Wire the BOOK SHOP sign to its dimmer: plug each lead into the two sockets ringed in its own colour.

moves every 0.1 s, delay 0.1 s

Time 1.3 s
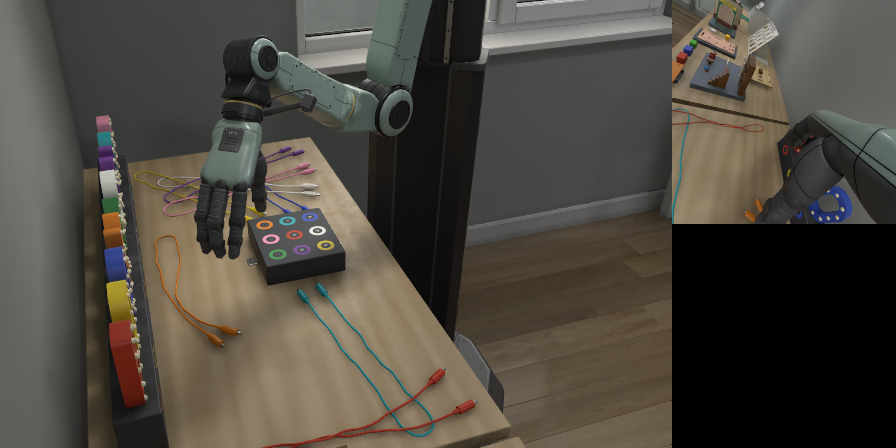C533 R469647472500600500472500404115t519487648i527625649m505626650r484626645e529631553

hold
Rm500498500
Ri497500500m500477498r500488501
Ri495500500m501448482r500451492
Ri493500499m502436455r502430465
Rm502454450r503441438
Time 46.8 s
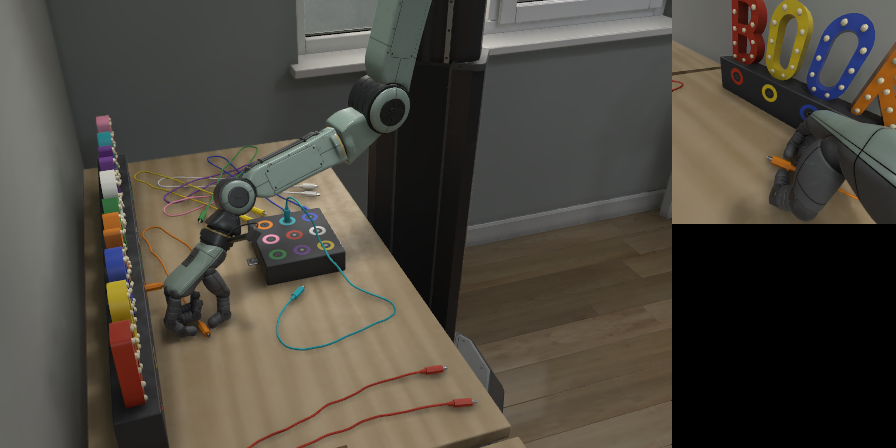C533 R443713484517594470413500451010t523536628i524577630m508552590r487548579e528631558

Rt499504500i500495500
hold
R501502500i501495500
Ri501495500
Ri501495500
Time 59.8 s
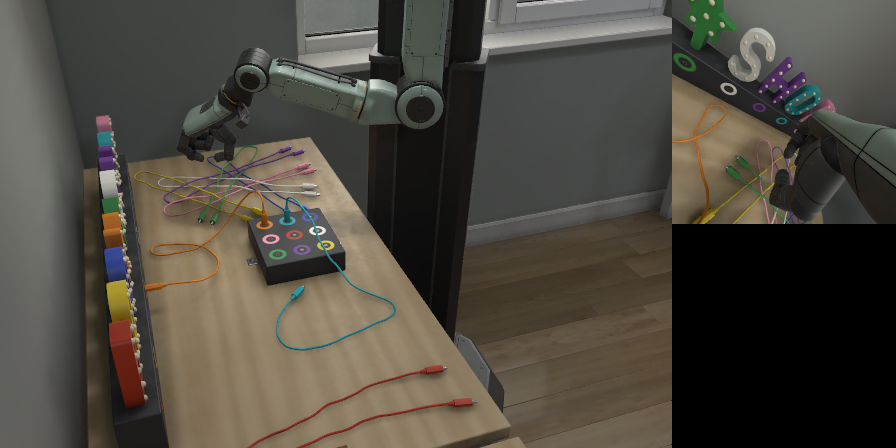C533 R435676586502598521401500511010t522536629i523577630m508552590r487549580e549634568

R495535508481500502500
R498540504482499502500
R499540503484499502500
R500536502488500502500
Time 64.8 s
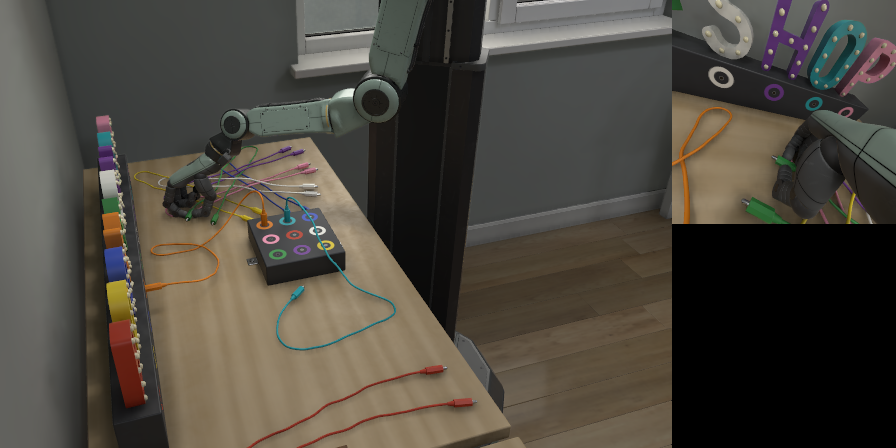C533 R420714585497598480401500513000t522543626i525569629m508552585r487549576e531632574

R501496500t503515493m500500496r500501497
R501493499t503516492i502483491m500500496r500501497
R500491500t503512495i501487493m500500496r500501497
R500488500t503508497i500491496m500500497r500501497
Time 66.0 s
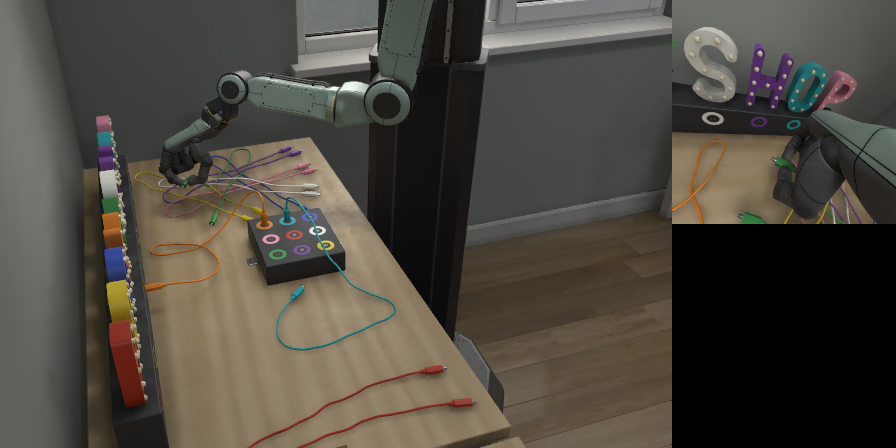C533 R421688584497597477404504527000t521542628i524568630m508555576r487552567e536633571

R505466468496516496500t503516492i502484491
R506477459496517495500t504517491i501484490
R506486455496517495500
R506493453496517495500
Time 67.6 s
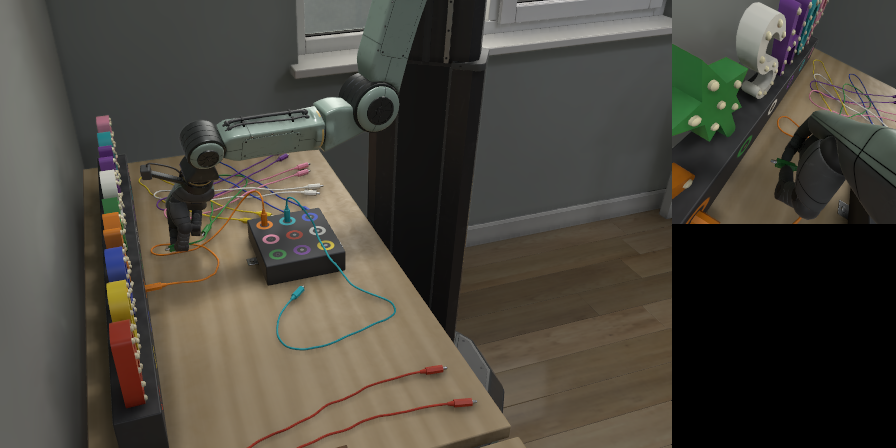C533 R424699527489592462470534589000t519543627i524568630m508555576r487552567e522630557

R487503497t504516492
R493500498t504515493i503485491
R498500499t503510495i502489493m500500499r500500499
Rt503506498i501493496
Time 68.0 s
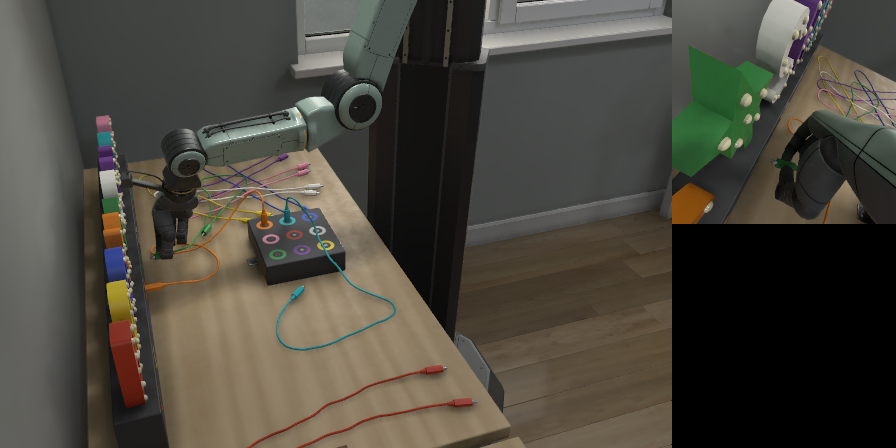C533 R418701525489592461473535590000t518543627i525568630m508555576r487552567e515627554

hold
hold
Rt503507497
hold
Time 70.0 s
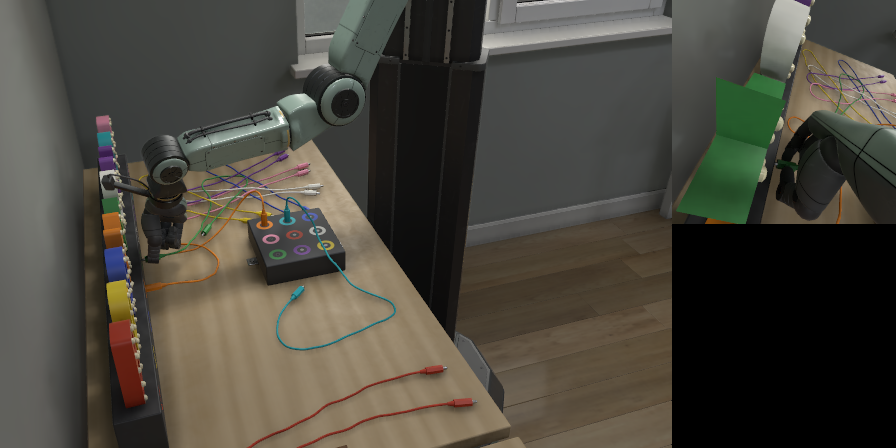C533 R413701523483592465492534594000t517543627i525568630m508555576r487552567e506623550

R495499497t506516492
R495498497i501484490
hold
hold
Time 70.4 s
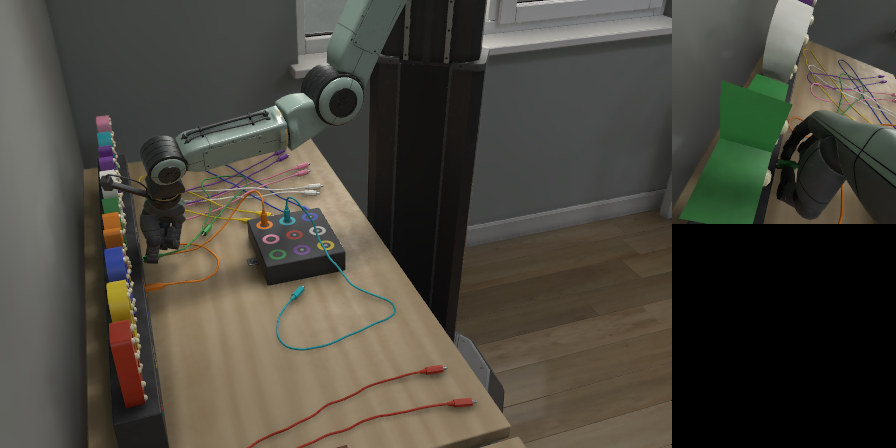C533 R412702523483592465492534594000t516544627i525568630m508555576r487552567e505622549

hold
R495498496
R495498495
R494497494
R493497494
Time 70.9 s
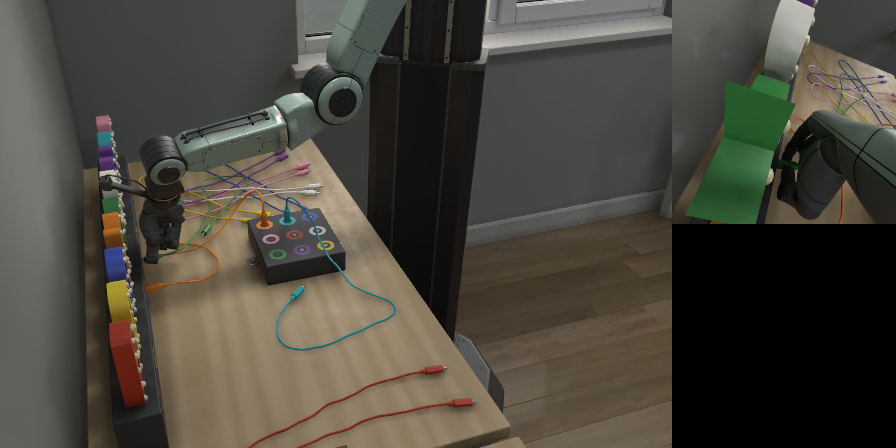C533 R412702523483592465492534594000t516544627i525568630m508555576r487552567e505622549

R492497494
R491497494
R491497493
R491498494
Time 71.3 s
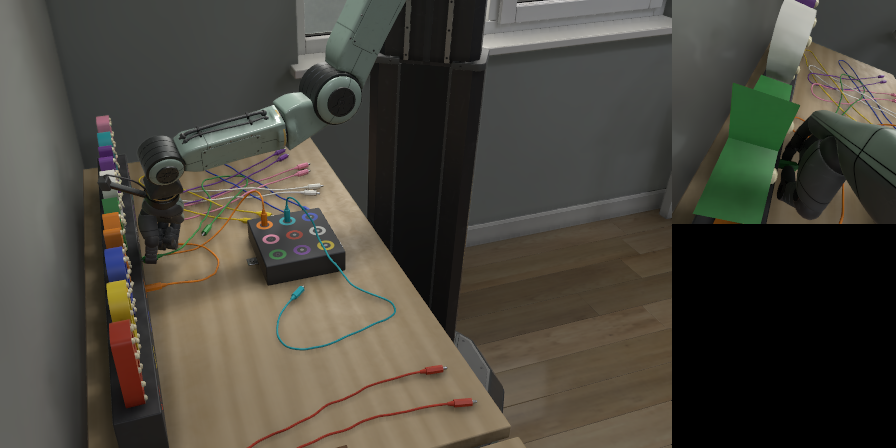C533 R411701522483592465492534594000t516544627i525568630m508555576r487552567e504622549

R491497494
R491497494t508515493
R490497494
R489497494
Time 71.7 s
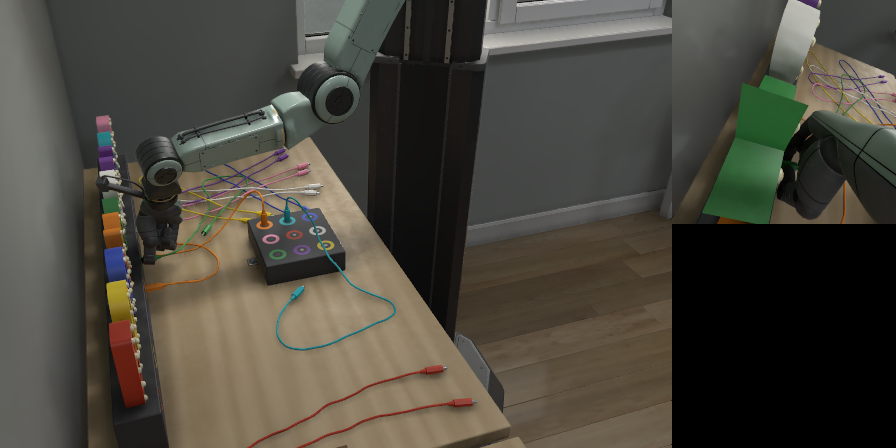C533 R411702522483592465493534594000t516544627i524569630m508555576r487552567e503621548

hold
hold
R489496492
hold
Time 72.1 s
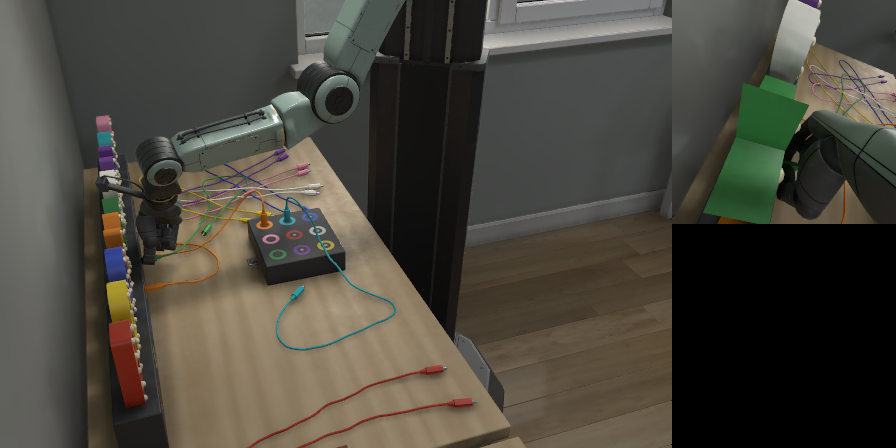C533 R411702522483592465493534594000t516544627i524569630m508555576r487552567e503621548

R488496493
R488496494
R487495495
R486494496
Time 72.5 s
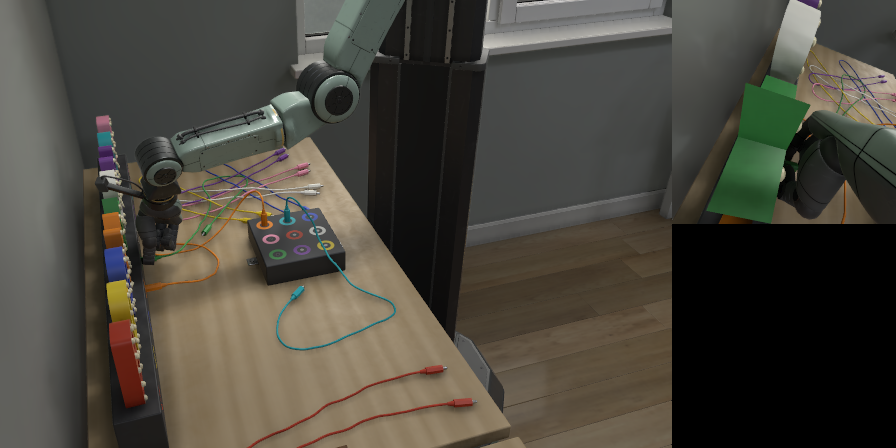C533 R411701522483592465493534594000t516545627i524569630m508555576r487552567e503621548

R487493495
R489493494t508515492
R489494494
R488495494
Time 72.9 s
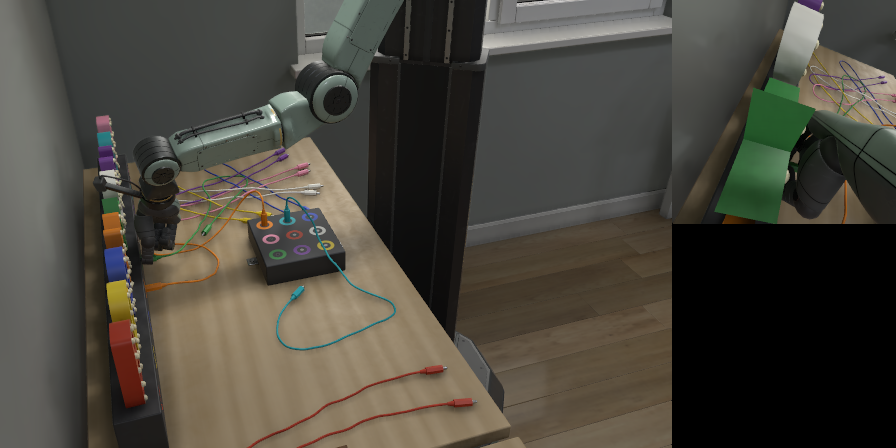C533 R410701522484592465493534594000t516545627i524569631m508555576r487552567e502621548

hold
hold
R494495496t506512494i503486492
R499495498t502504498i501495498
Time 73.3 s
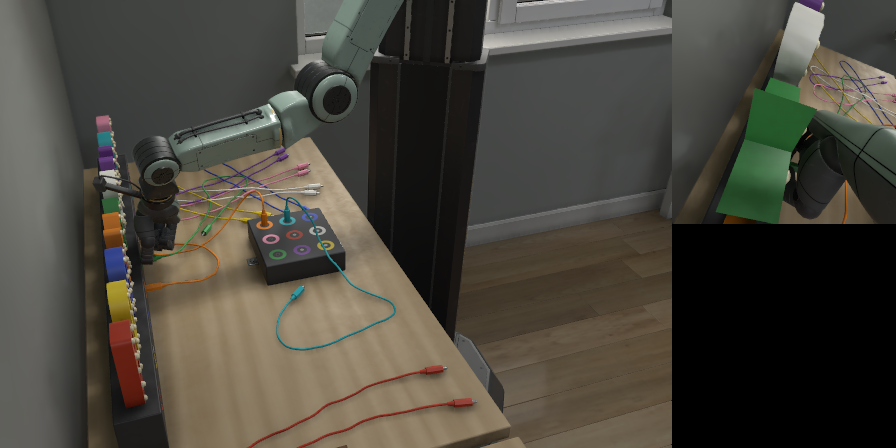C533 R410701522484592465493534594000t516545627i524569631m508555576r487552567e502620548

R500495498t500499500i500499500
R499496498i499500500
R499497498t499498500i500500499
R500497499
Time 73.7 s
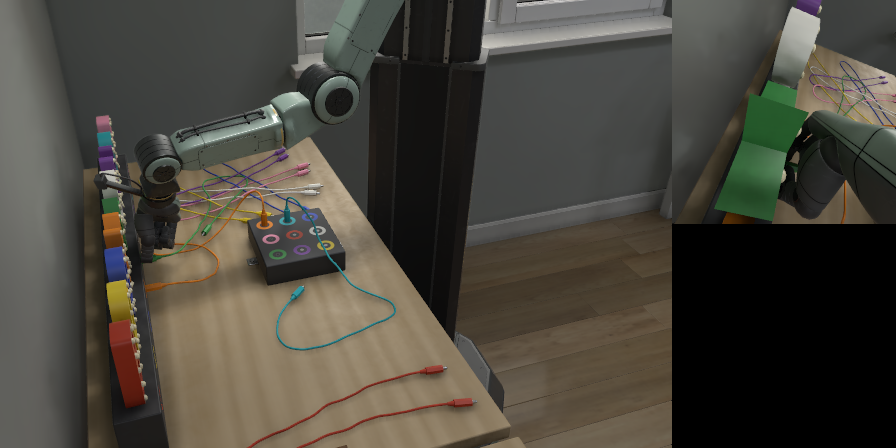C533 R410700522483592465492534594000t517544627i524572632m508555576r487552567e503621548

R501494501t500496500i500501498
R503491503t502493501i500504498m500499504r500499503
R508488506t504494501i500505498m500498508r500499506
R512486508t504496501i499503500m500498509r500499506
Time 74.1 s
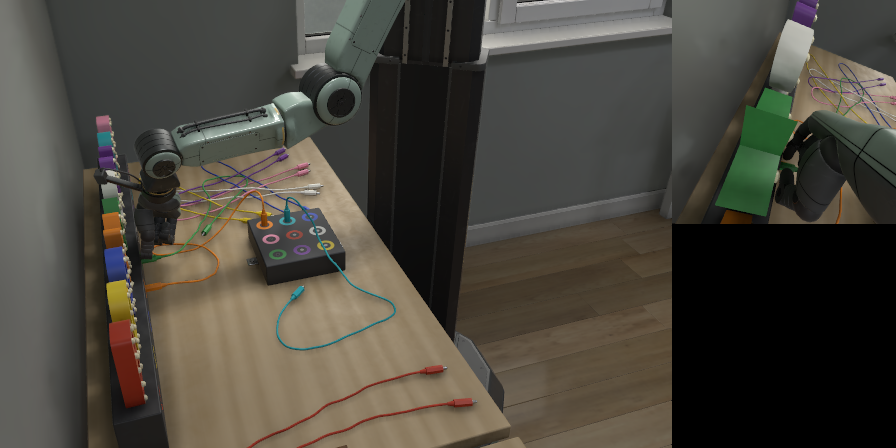C533 R411697522483592465492534594007t517539627i524575630m508554578r487551569e505622549

R515487510t503498501m500499508r500499506
R515489509t502499501m500500506r500499505
R512493507r500498505
R507496504t501500500
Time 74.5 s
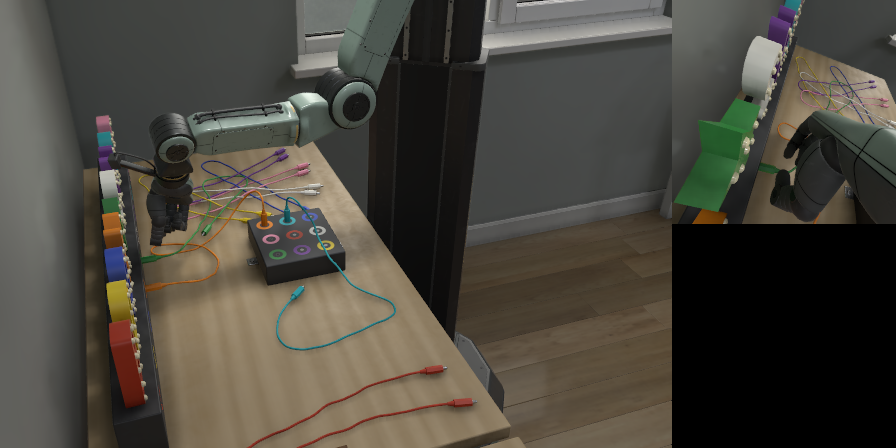C533 R417692526483592465492534594010t521536629i523577631m508552588r487550577e512626552

R503498502
hold
hold
R500493499m500500501
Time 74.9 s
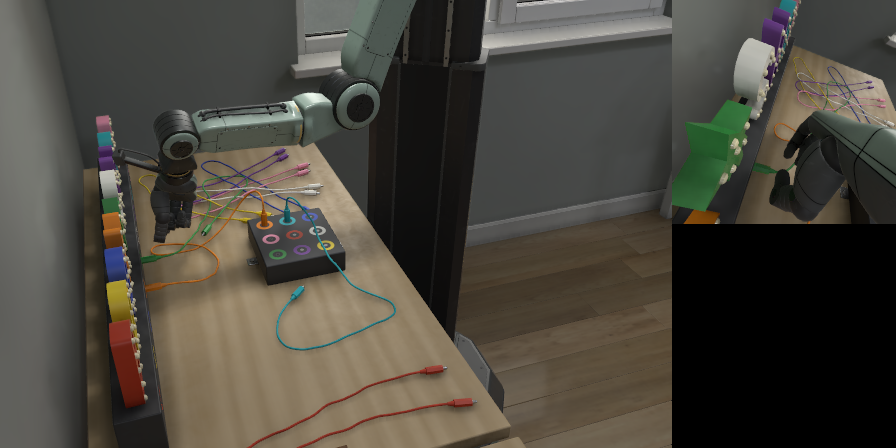C533 R419691527483592465492534594010t522536629i523577631m508552589r487548579e514627553

R500487499
R500485500
R500487500
R500493500
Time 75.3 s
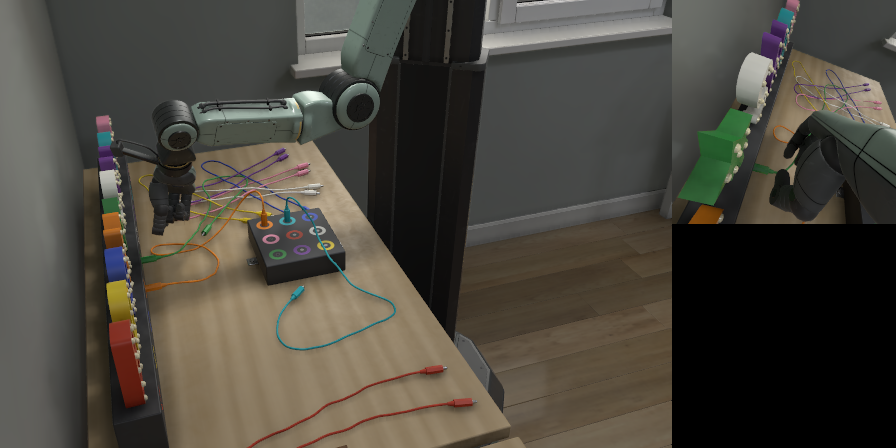C533 R418686527483592465492534594010t522536629i523577631m508552590r487548579e514627553

R500498500
hold
hold
R500502500
R500508500e500508500
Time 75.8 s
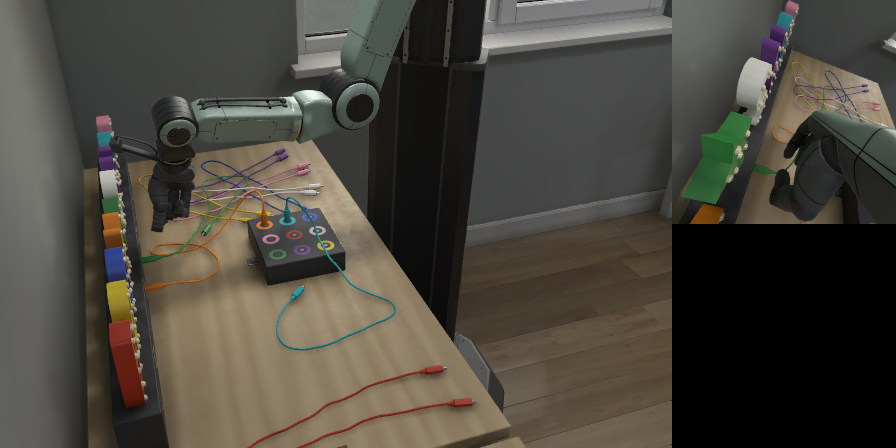C533 R418685527483592465492534594010t522536629i523577631m508552590r487548579e513627553

R500514500e500515500
R500514500e500516500
R500507500e500509500
hold
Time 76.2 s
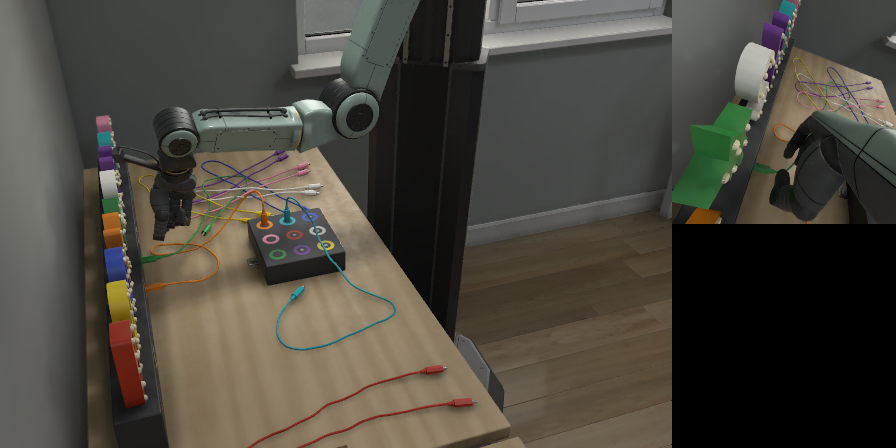C533 R418690527483592465492534594010t522536629i523577631m508552590r487548579e513631553

hold
hold
hold
R501494499
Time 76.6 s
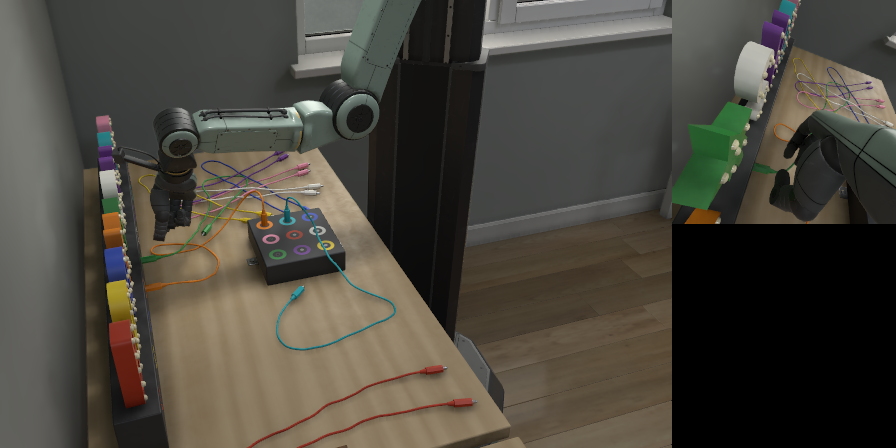C533 R419690527483592465492534594010t522536629i523577631m508552590r487548579e513632553

R503486498500499500500
R506477497500497500500
R509471494499493501500
R519470488499488502500
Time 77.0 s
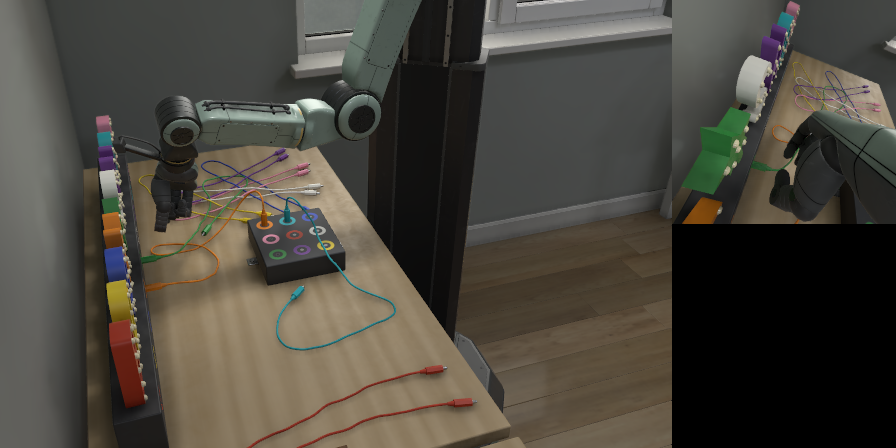C533 R420682526484592464488534593010t522536629i523577631m508552590r487548579e514632553

R529473481499484503500
R535482478498482503500
R537490477498481502500
R536495477498481502500
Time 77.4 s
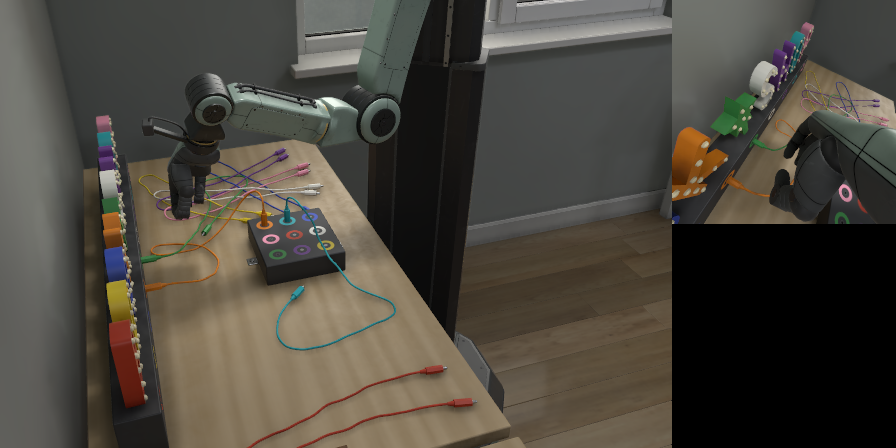C533 R433672517489591459465535587010t522536629i523577631m508552590r487548579e524636556

R534498478498481503500
R533499480498482503500
R531500480498482503500
R530500480497481502500
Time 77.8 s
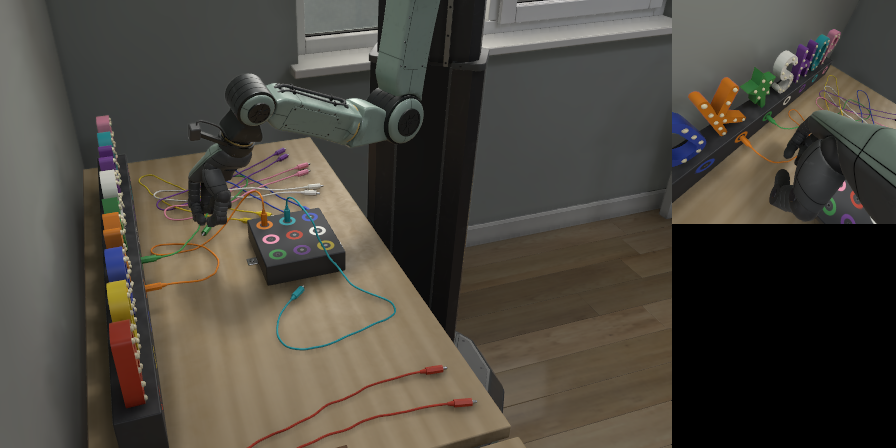C533 R448671508497590456441534573010t522536629i523577631m508552590r487548579e536638561

R530500481497481502500
R529500482498482503500
R528501482498482503500
R527501482498482502500
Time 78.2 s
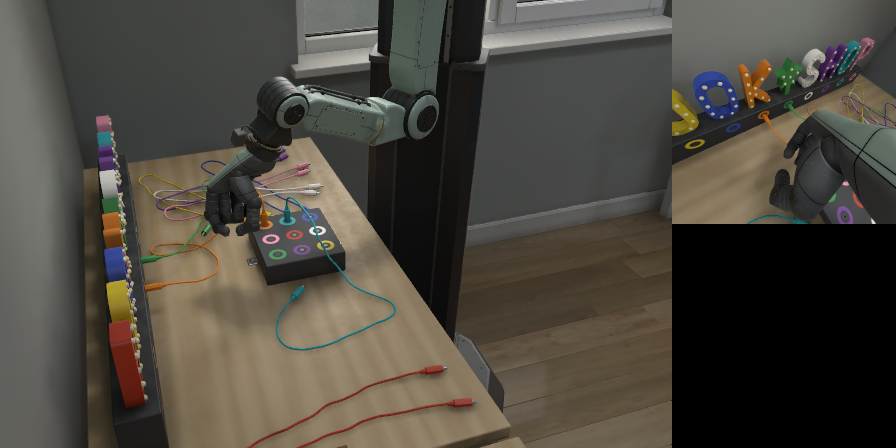C533 R462671499506588454421533552010t522536629i523577631m508552590r487548579e545639566

R527500483498482502500
R527500483497482503500
R526500482497482503500
R526500483498482502500
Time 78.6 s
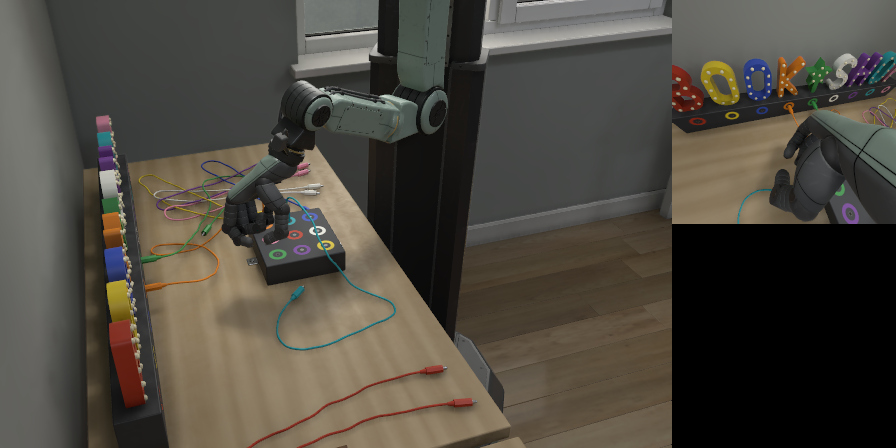C533 R474671491515588454409530528010t522536629i523577631m508552590r487548579e550639572

R526500483498482502500
R526500483498481503500
R526500483498481503500
R526500483497482502500
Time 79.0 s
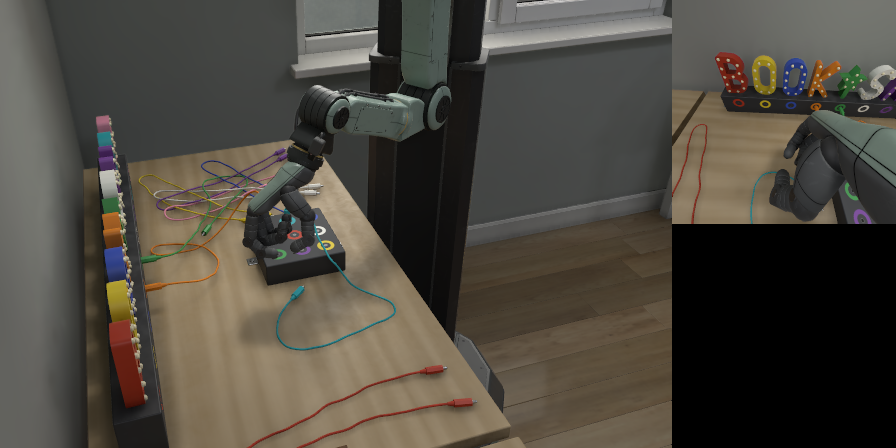C533 R486671483523588458403526500010t522536629i523577631m508552590r487548579e553639576

R526500483497482502500
R525500483498482503500
R525500482498482503500
R526500482498482502500
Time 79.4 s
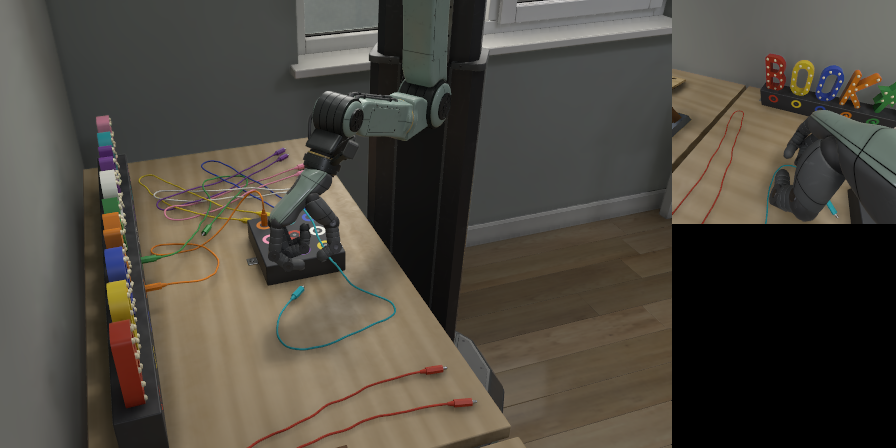C533 R497671476530588463406521473010t522536629i523577631m508552590r487548579e554638578

R526500483498482502500
R526500482498482503500
R527500482498482503500
R527500482498482502500
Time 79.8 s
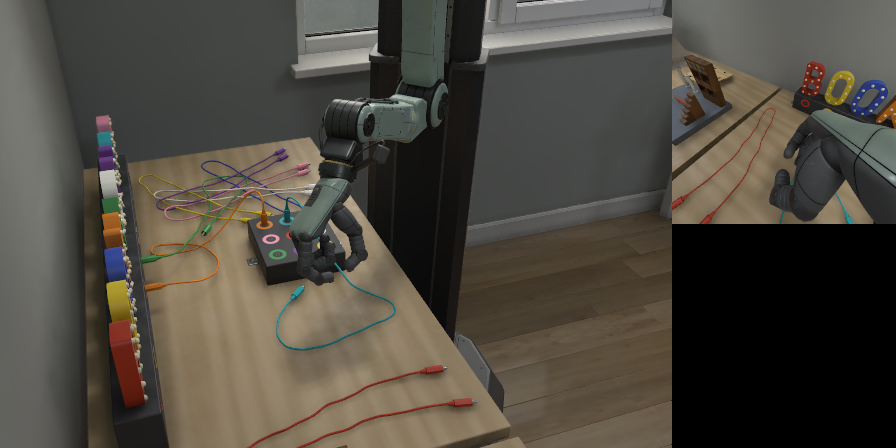C533 R509671468535589470416516448010t522536629i523577631m508552590r487548579e553639578

R527500481498482502500
R528500481498481502500
R528501481498481502500
R528502481498482502500
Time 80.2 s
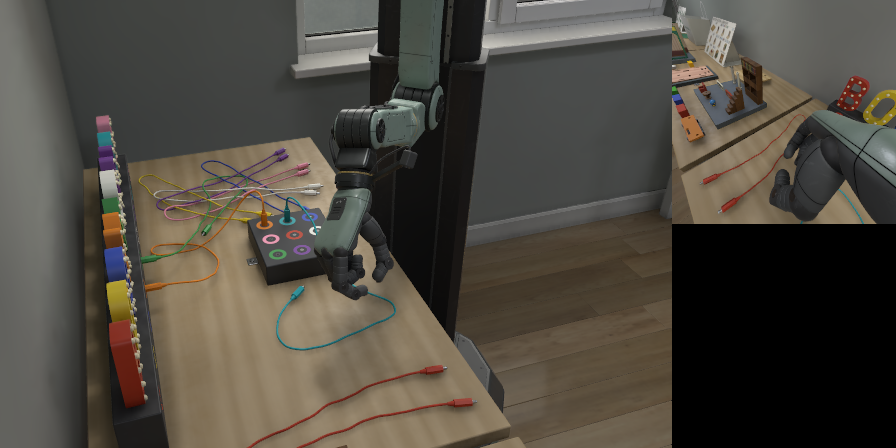C533 R522672460539590479434511426010t522536629i523577631m508552590r487548579e550639575

R529503480498482503500
R530505479498482503500
R531507479498482502500
R531510479498482502500
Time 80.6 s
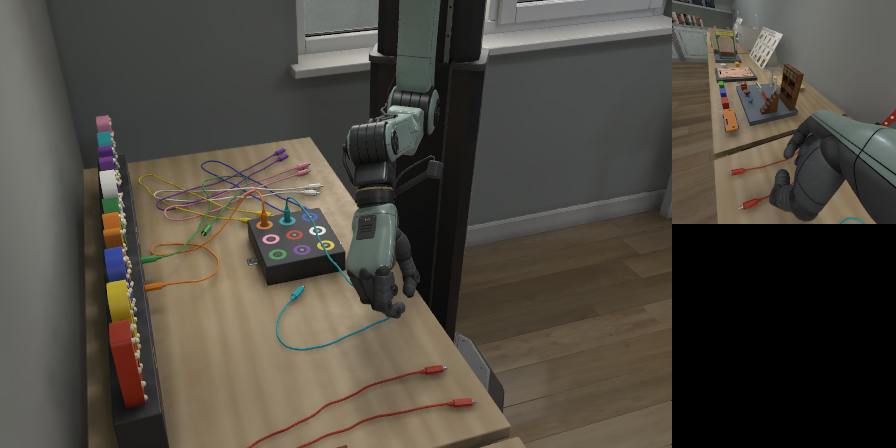C533 R535674451539591488457507410010t522536629i523577631m508552590r487548579e547639568

R530514480498482502500
R528521482498482502500
R524530484498482503500
R517539488498483503500
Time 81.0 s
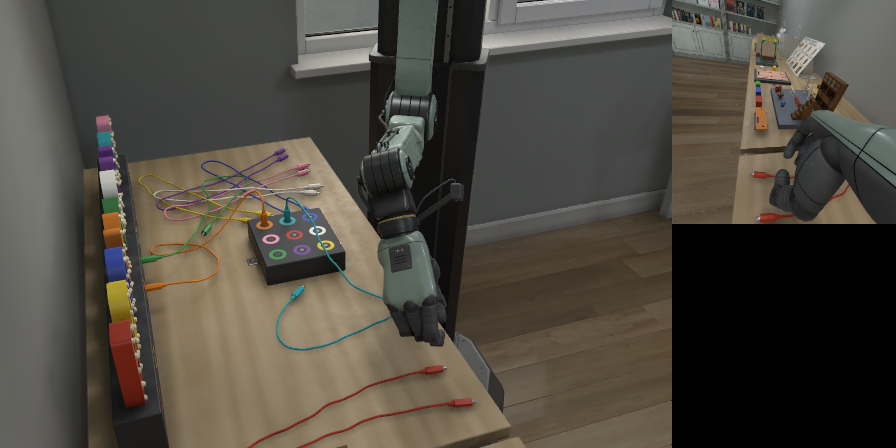C533 R548681443538592496483503401010t522536629i523577631m508552590r487548579e545639560

R510545493498483502500
R505542496498486501500
R502534497498491501500
R500524499499496501500
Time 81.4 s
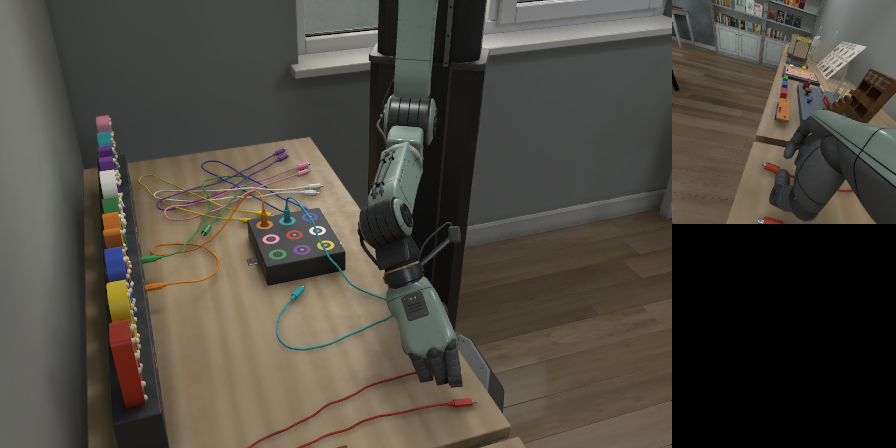C533 R552699440535594503507501400010t522536629i523577631m508552590r487548579e544638552

R500514500
R500507501
R500503501
R499501500
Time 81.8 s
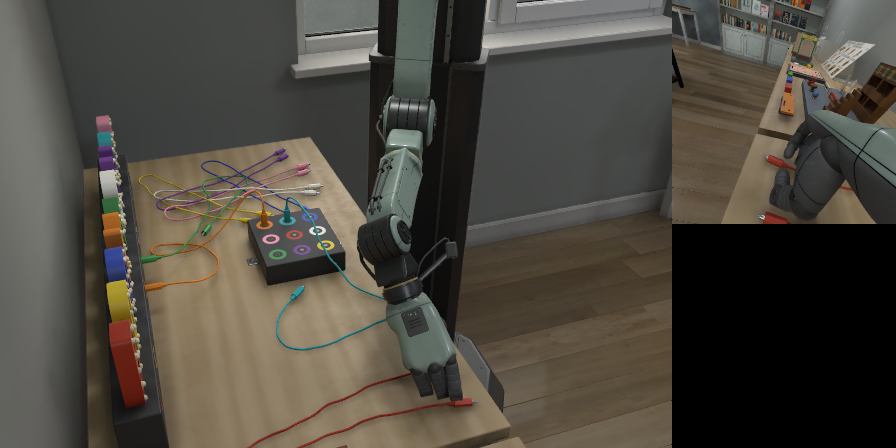C533 R552705440534594503509500400010t522536629i523577631m508552590r487548579e543637550

hold
R500500500
hold
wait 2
R503502496
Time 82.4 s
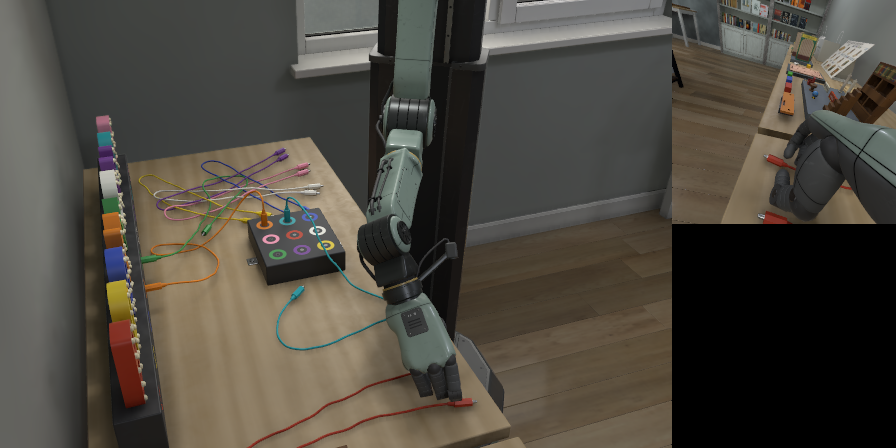C533 R552705440534594503508500400010t522536629i523577631m508552590r487548579e543637550

R506505493
R507507491
R506509491
R504510493
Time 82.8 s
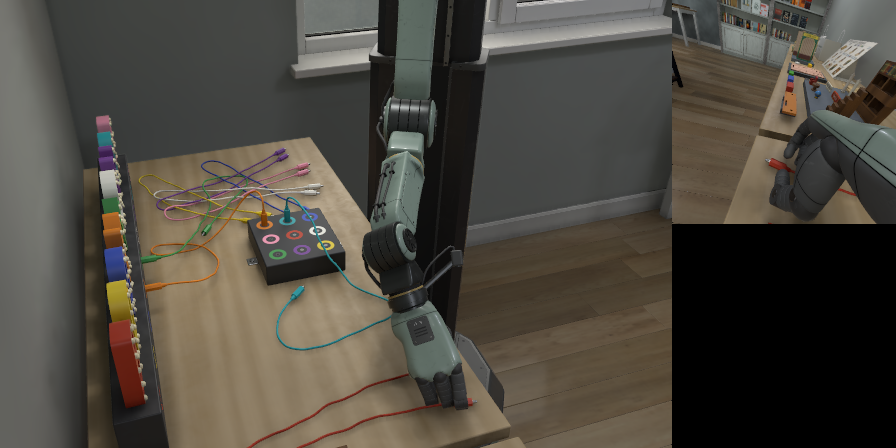C533 R554708437534594503509500400010t522536629i523577631m508552590r487548579e543637548

R502511497
R501510499
R501508500
R500507500
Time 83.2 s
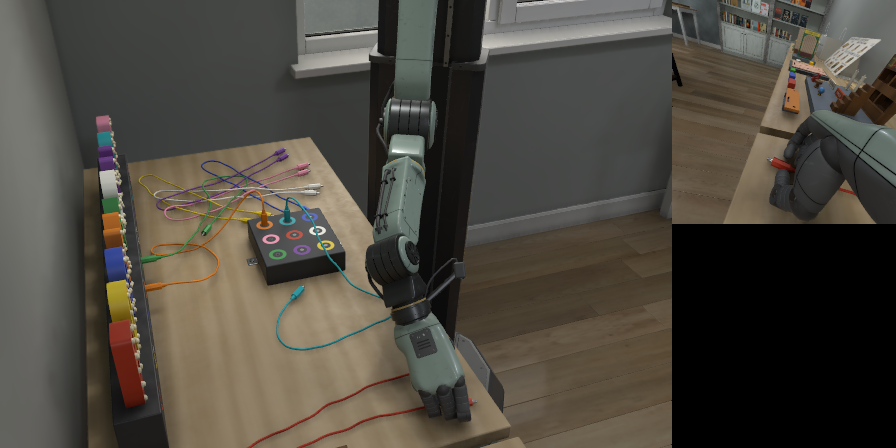C533 R555712435534594503509500400010t522536629i523577631m508552590r487548579e543636545

R500505500
R499503500
hold
hold
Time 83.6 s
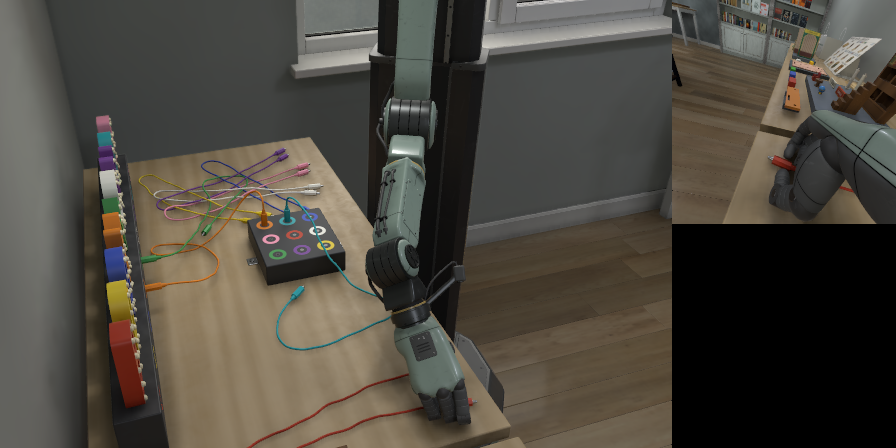C533 R555714435534594503508500400010t523536628i523577630m508552590r487548579e543636544

hold
Rt499503501i500497501
Rt499504500i500495500
hold
Ri501495500
Ri500495500
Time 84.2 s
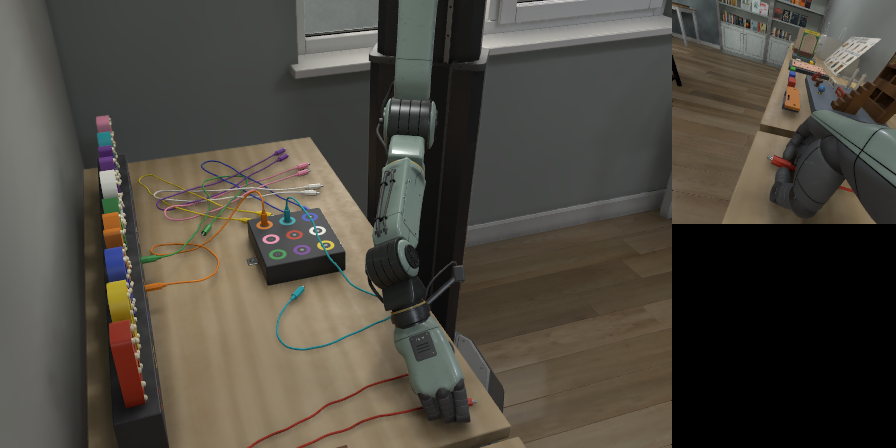C533 R555714435534594503508500400005t523539628i524573630m508552590r487548579e543636544

Rt499502501
Rt500502501i500500501
Rt500504498i501495497m500500498r500500499
Rt501511494i502488493m500499496r500500497
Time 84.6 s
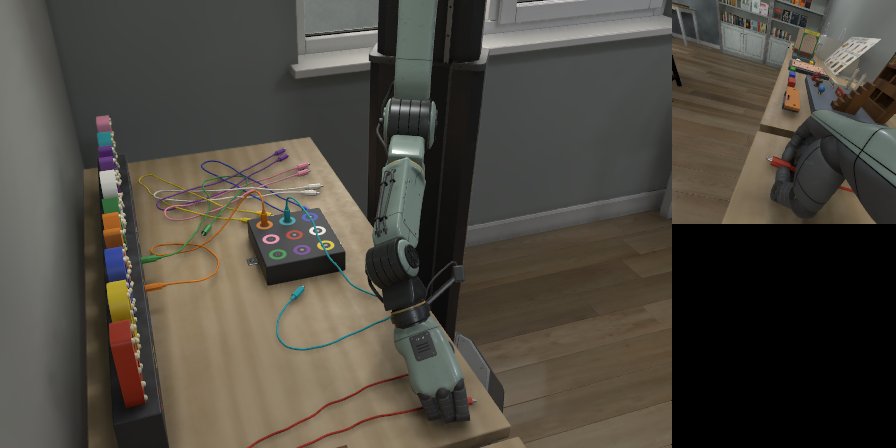C533 R555713435534594503508500400002t523540628i524570631m508552590r487548579e543636544

Rt502516491i504483489r500500496
Ri503485491m500500496
Rt501517493i503484492m500500496r500500497
R501500501m500500496r500500497
